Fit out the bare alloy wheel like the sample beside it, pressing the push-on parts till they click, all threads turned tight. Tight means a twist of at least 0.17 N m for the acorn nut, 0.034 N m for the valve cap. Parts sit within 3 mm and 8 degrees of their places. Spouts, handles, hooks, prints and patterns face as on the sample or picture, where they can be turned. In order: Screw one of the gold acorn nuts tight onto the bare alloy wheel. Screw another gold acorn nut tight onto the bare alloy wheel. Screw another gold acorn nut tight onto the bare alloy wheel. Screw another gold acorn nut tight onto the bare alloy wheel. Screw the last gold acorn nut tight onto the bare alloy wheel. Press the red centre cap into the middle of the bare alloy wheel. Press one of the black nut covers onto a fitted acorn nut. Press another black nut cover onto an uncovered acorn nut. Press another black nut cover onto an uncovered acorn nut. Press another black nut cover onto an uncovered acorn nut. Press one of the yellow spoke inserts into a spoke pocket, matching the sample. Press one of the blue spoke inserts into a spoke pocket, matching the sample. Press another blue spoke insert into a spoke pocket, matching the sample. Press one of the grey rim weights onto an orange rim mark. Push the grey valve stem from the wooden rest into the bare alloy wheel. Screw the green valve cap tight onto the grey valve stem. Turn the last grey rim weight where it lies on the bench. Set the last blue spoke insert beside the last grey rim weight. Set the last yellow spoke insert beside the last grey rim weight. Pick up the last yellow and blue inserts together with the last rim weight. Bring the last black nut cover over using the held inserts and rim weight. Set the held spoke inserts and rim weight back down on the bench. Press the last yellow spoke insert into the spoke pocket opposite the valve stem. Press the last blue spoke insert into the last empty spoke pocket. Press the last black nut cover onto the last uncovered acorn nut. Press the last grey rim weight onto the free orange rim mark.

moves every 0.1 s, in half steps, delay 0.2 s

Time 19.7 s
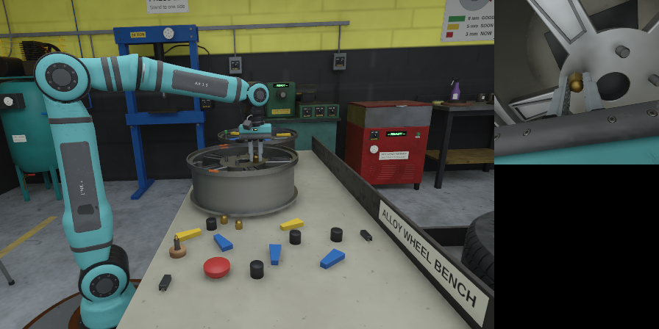C516 R507572502500600500402500519020

R500498500500636500500
R500498500500636500500
R500498500500636500500
R500498500500636500500
R500498500500636500500
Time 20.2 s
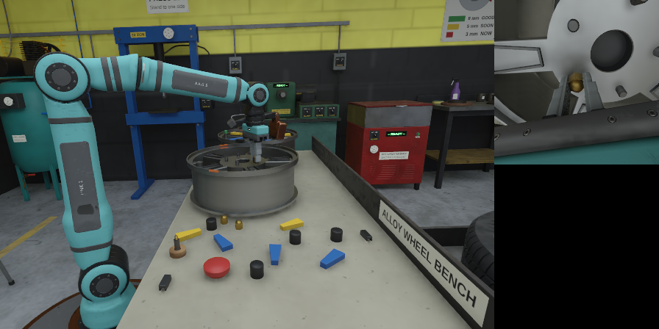C516 R507572502500600500462500592020

R500498500500636500500
R500498500500636500500
R498498499500636500500
R499498497500636500500
R499498497500634500500
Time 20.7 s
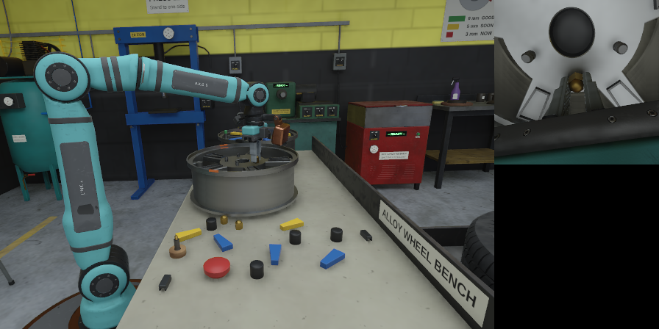C516 R507572503500600500556500583020

R499498497500634500500
R499498497500636500500
R499498497500636500500
R499498497500636500500
R498498499500630500500
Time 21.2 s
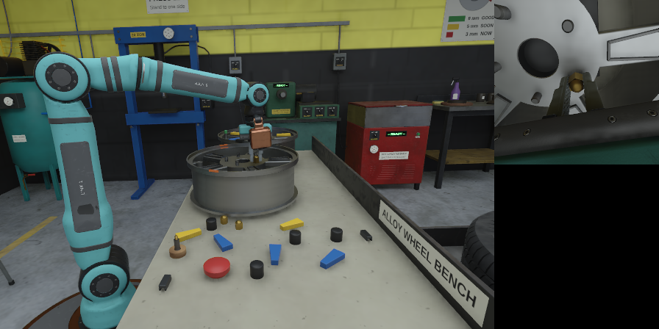C516 R507572503500600500600500499020

R498498499500604500500
R498498499500570500511
R498498499500536500500
hold
hold
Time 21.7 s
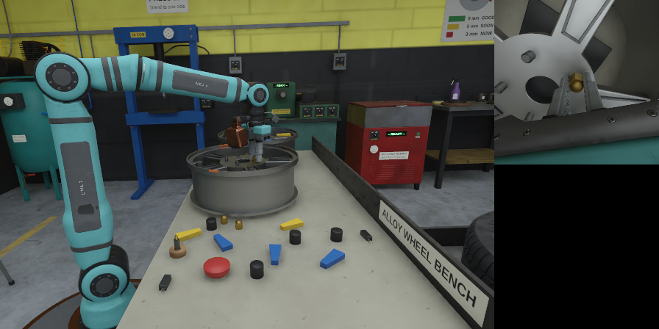C516 R507572503500600500569500428020

R496496498
R496496498500500500500
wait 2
R498498499500456500500
R498498499500412500500
R498498499500376500500
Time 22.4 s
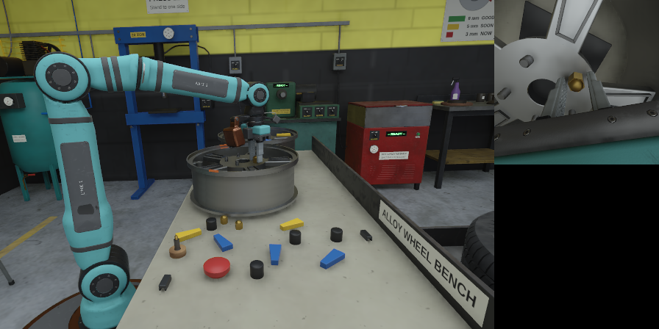C516 R507572502500600500561500421031

R498498499500366500500
R498498499500364500500
R497498501500364500500
R497496501500364500500
R496496500501364498500
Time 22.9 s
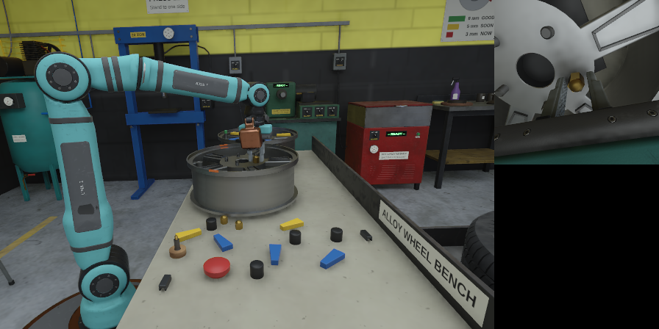C516 R508572502500600500599500486031

R496496498501364498500
R496498498501364498500
R498498499500366500500
R498498499500366500500
R498498499500364500500
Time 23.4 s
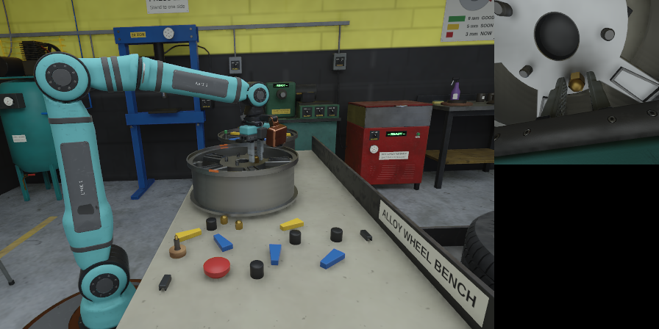C516 R507572502500600500566500575031

R498498499500364500500
R498498499500364500500
R498496499502364501500
R496496498502364501500
R496496498502364501500
